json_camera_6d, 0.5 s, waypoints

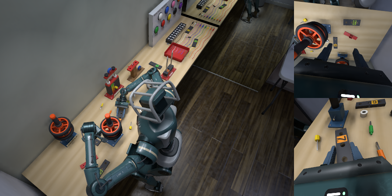R -227 152 1729, -15 99 -4, -98 -15 12, 44. L -323 264 1246, -9 51 85, -65 62 -44, 66. Base. Camera 1521, -1 -59 -81
{"right": {"position": [-0.227, 0.152, 1.729], "rotation": [-0.114, -0.061, -0.992, -0.982, -0.147, 0.122], "gripper": 0.044}, "left": {"position": [-0.323, 0.264, 1.246], "rotation": [0.754, 0.595, -0.278, -0.651, 0.620, -0.439], "gripper": 0.066}, "base": [0.000, 0.000, 0.000]}

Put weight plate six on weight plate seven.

{"right": {"position": [-0.222, 0.092, 1.647], "rotation": [-0.110, -0.069, -0.992, -0.983, -0.139, 0.119], "gripper": 0.034}, "left": {"position": [-0.384, 0.269, 1.357], "rotation": [0.775, 0.565, -0.283, -0.628, 0.636, -0.449], "gripper": 0.066}, "base": [0.000, 0.000, 0.000]}
